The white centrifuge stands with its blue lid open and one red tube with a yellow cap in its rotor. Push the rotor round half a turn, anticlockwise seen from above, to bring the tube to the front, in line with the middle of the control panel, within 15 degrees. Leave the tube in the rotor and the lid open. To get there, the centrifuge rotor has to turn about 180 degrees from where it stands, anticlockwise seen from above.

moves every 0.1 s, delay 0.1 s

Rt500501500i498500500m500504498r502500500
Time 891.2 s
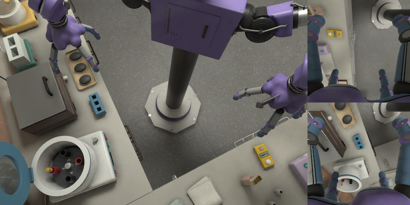C570 R422685372500600500574500433195t500390679i609500679m500609679r391500679 L603685313500600500406500534195t500610679i610500679m500390679r390500679

Rt500504501i493500502m500511495r507500502
Rt500522507i486500504m500513494r514500504
Rt500522507i486500504m500513494r514500504
Rt500522506i486500504m500511494r514500504
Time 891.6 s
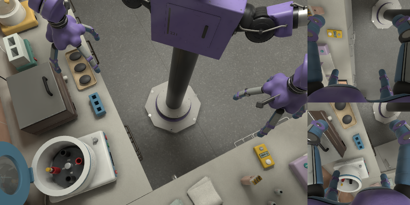C570 R422685372500600500574500433194t500407685i598500682m500622674r402500682 L603684313500600500406500534195t500610679i610500679m500390679r390500679

Rt500522504i486500503m500509495r514500503
Rt500522502i486500502m500508494r514500502
Rt500523501i485500502m500507495r515500502
Rt500522499i485500501m500507494r515500501
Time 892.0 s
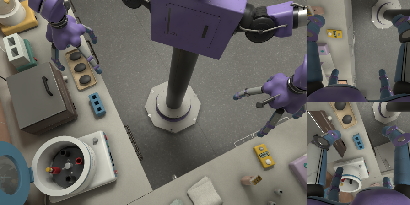C570 R422685372500600500574500433180t500431688i584500685m500630668r416500685 L603685313500600500406500534195t500610679i610500679m500390679r390500679

Rt500522498i485500501m500508494r515500501
Rt500519497i486500500m500507494r514500500
Rt500514497i486500500r514500500
Rt500509497i486500499m500502498r514500499
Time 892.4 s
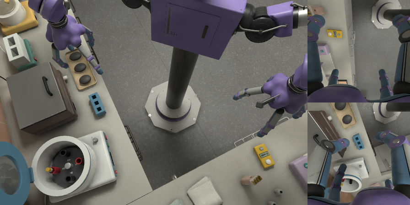C570 R422685372500600500574500433161t500458685i565500686m500639661r435500686 L603685313500600500406500534195t500610679i610500679m500390679r390500679

Rt500508496i486500498r514500498
R498501496499497501500t500507496i486500498r514500498
R494502491496493503500t500507495i486500497r514500497
R490503484493489506500t500504497i486500497r514500497
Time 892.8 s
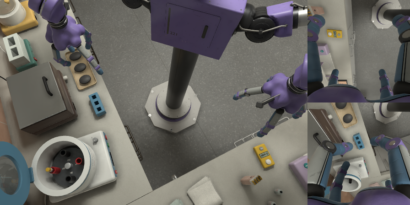C570 R421685370498600498577500436151t500468680i548500684m500639661r452500684 L604685313500600500406500534195t500610679i610500679m500390679r390500679

R486504476491485508500i486500496r514500496
R484503471490481511500i487500496r512500497
R484502466488479512500i487500495r510500497
R484502461486477512500i487500495
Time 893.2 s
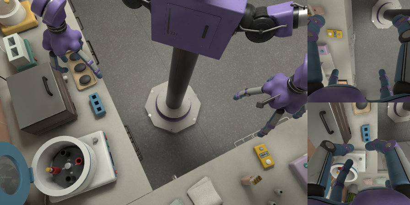C570 R414686358487597482591504458149t500470679i532500679m500639661r467500680 L604685313500600500406500534195t500610679i610500679m500390679r390500679

R486501458485477512500i487500494
R490501456485477511500i488500494
R494501454484477509500i488500493
R498502452483476508500i488500493
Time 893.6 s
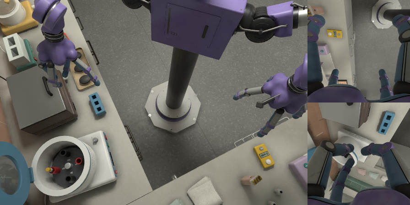C570 R409687342483590460598512485149t500470679i519500673m500639661r470500679 L604685313500600500406500534195t500610679i610500679m500390679r390500679

R503502450482476506500i489500493
R505502453483479505500i489500492
R506502459484482504500i489500492
R506501463484484504500i490500491
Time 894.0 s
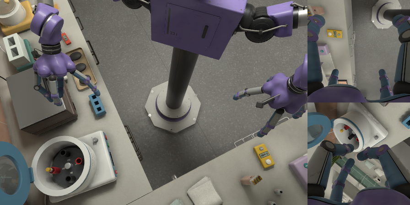C570 R410688322493577437597520513149t500470679i506500664m500639661r470500679 L603685313500600500406500534195t500610679i610500679m500390679r390500679

R506499466484486505500i490500491
R505499469484488506500i491500491
R504498471484488507500i491500490
R505496471482488510500i491500490
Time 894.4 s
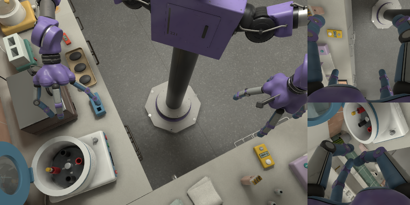C570 R413687307503559420590534528149t500470679i493500652m500639661r470500679 L604685313500600500406500534195t500610679i610500679m500390679r390500679

R507493469478487514500i492500490
R510491471477487518500i492500490
R512489475477487521500i493500489
R512490479479488521500i493500489
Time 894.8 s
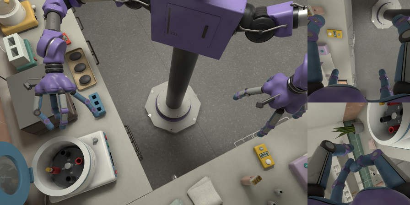C570 R417682295509534406571563529149t500470679i483500640m500639661r470500679 L603685313500600500406500534195t500610679i610500679m500390679r390500679

R509493481481489518500i494500489
R502496481485491515500i494500489
R494498479488493511500i495500489
R489500475491493509500i495500489
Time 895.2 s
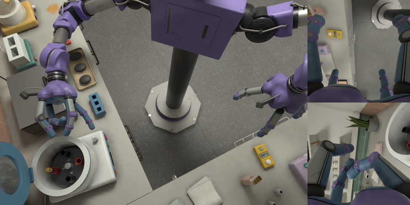C570 R418679287515516403552582522149t500470679i477500628m500639661r470500679 L603685313500600500406500534195t500610679i610500679m500390679r390500679

R486502471493494508500i497500491
R487503466494494508500i499500493
R489503460495494510500i500500494
R493503453496493512500i500500495
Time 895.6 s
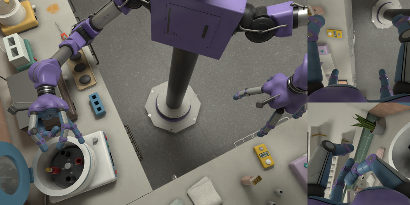C570 R413680274524509403540590518149t500470679i474500618m500639661r470500679 L604684313500600500406500534195t500610679i610500679m500390679r390500679

R499502447498492515500
R504502443502493518500i500500498
R507503441506495522500
R502506448510498524500
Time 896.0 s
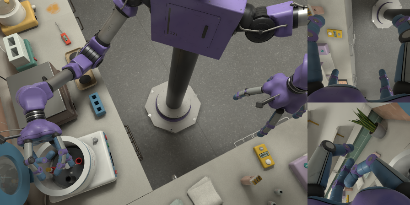C570 R414682248533518407511597522149t500470679i474500614m500639661r470500679 L604685313501600500406501534195t500610679i610500679m500390679r390500679

R490509464512503523500
R478510481511508520500
R475509493508509514500
R480507499504507509500
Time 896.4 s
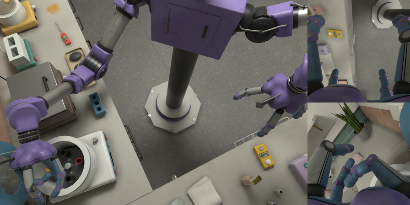C570 R409686238522537409488593535149t500470679i474500613m500639661r470500679 L604685313500600500406500534195t500610679i610500679m500390679r390500679

R488504501
hold
R498500501501502500500
hold
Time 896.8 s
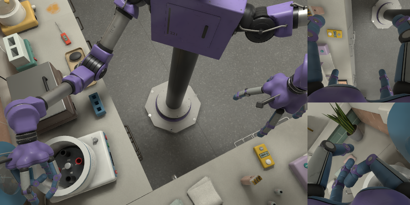C570 R405687238516540410484591537149t500470679i474500613m500639661r470500679 L604685313500600500406500533195t500610679i610500679m500390679r390500679

hold
R500509499
R501518499
R501528498500499500500
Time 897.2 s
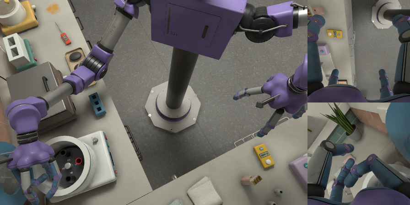C570 R405691238515540410485591538149t500470679i474500613m500639661r470500679 L603685313500600500406500534195t500610679i610500679m500390679r390500679

R501532498
R500535498
R500532499
R500526500
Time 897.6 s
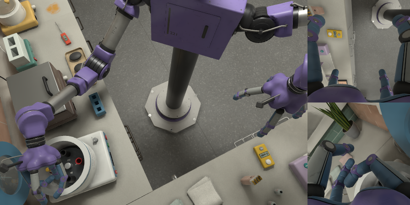C570 R405703237515540410484591538149t500470679i474500613m500639661r470500679 L603685313500600500406500534195t500610679i610500679m500390679r390500679

R501520500500499500500
R503513498501498500500
R506509497502498499500
R507505496503497499500
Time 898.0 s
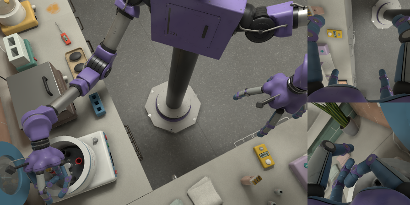C570 R406711236518541411484591539149t500470679i474500613m500639661r470500679 L603685313500600500406500534195t500610679i610500679m500390679r390500679

R508502496503496499500
R509500496503496499500
R511502497504496498500
R513502498505495498500m500502499
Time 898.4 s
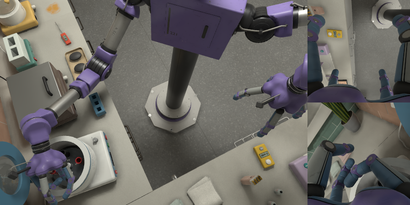C570 R410712235523544413483589541149t500470679i474500613m500639661r470500679 L603685313500600500406500534195t500610679i610500679m500390679r390500679

R514502499505494498500m500501499
R515502501505493498500
R514502503505494498500
R514501505505494498500
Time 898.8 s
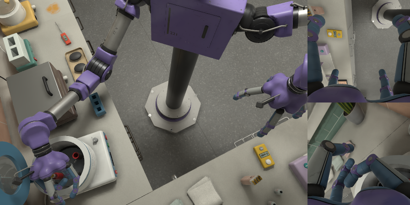C570 R416713235531549419482587546149t500470679i474500613m500639661r470500679 L603685313500600500406500534195t500610679i610500679m500390679r390500679

R513502507504494498500
R512502508504493499500t500501500
R511502510504493499500
R509501512504494498500t500501500
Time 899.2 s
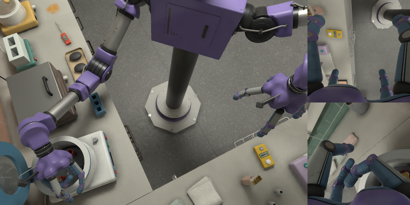C570 R422714238539553425479584550149t500470679i474500613m500639661r470500679 L603685313500600500406500534195t500610679i610500679m500390679r390500679

R507502514504494498500t500499500
R505502514504494499500m500502499
R503501513503494499500t500499500
R501501513503495499500
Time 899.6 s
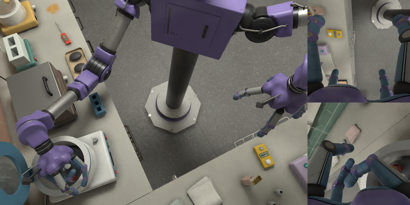C570 R425715244546556432477582552150t500470679i474500613m500640661r470500679 L603685313500600500406500534195t500610679i610500679m500390679r390500679

R499501513503496499500t500501500
R498501513502496499500
R497501512502496500500
R495501510502496500500
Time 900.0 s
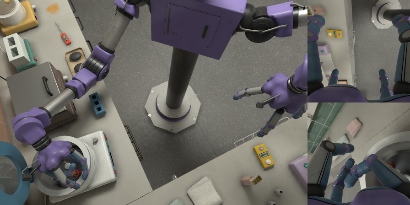C570 R425715251551558437474581553150t500471679i474500613m500640660r470500679 L603684313500600500406500534195t500610679i610500679m500390679r390500679

R495501508501496499500
R494501508501497499500
R494500507501498500500t500501499
R494500506501498500500t500502499
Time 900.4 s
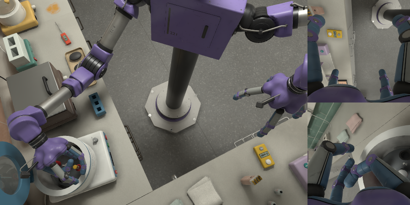C570 R422716254554559440473580553150t500471679i474500613m500640660r470500679 L603685313500600500406500534195t500610679i610500679m500390679r390500679

R494500505500497500500t500502499
R494500504
R495500503501498500500t500501499
R496500503
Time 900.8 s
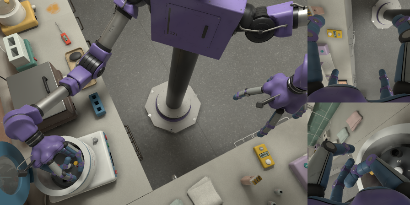C570 R420716256556559442471580553148t500473678i474500613m500640660r470500679 L603685313500600500406500534195t500610679i610500679m500390679r390500679

R495500502500499500500
R496501502500499500500
R497501501
R498500501
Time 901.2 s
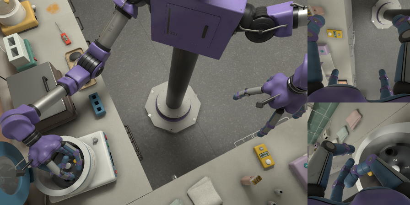C570 R418716257557559443470580553147t500473677i474500613m500640660r470500679 L603684313500600500406500534195t500610679i610500679m500390679r390500679

R498500501
hold
hold
hold
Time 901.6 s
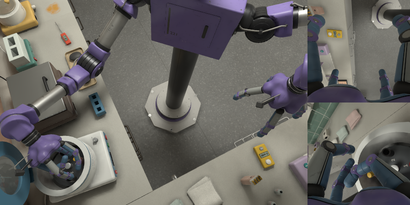C570 R418716257557559443470580553147t500473677i474500613m500640660r470500679 L603685313500600500406500534195t500610679i610500679m500390679r390500679

R502490499500499500500
R503479499
R503469499
R503465500
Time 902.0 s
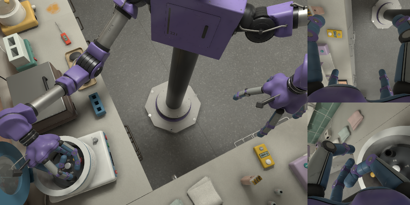C570 R419710257557559443469580552147t500473677i474500613m500640660r470500679 L604685313500600500406500534195t500610679i610500679m500390679r390500679

R506458500
R512456500499499498500
R523459500497497495500
R533466501496496493500
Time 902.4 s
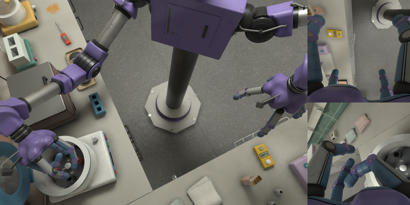C570 R423692257559557443471581551147t500473677i474500613m500640660r470500679 L604685313500600500406500534195t500610679i610500679m500390679r390500679

R540472501496496493500
R543477500496496493500
R545481499497497494500
R545483498498497495500
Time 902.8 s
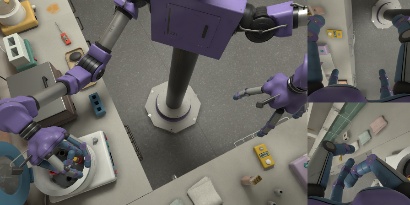C570 R440681257567548444476586545147t500473677i474500613m500640660r470500679 L604685313500600500406500534195t500610679i610500679m500390679r390500679

R545485497498498496500
R542488497
R534491497499499499500
R525493498
